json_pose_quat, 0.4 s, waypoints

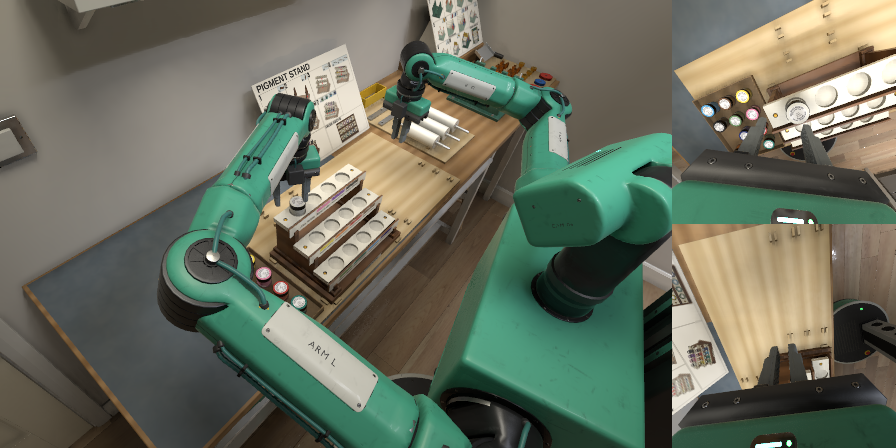R 451 -480 220, 0 1 -100, -98 20 0, 14. L 562 -118 221, 0 1 -100, -69 -73 -1, 52. Camera 217 407 832, 27 -62 -74, -87 -48 8
{"right": {"position": [0.451, -0.480, 0.220], "rotation": [0.003, -0.633, 0.774, 0.002], "gripper": 0.014}, "left": {"position": [0.562, -0.118, 0.221], "rotation": [0.003, -0.929, 0.369, 0.000], "gripper": 0.052}}

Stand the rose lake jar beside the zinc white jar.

{"right": {"position": [0.451, -0.479, 0.221], "rotation": [0.003, -0.633, 0.774, 0.000]}, "left": {"position": [0.571, -0.030, 0.192], "rotation": [0.003, -0.903, 0.430, 0.003]}}
